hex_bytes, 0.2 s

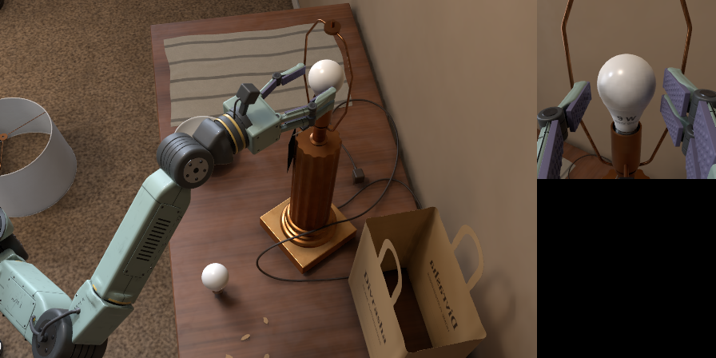R 72 781 666, 80 0 60, 60 0 -80, 66. Camera 1338, 0 85 53, 100 0 0

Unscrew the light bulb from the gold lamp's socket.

7F48028D480080080073C
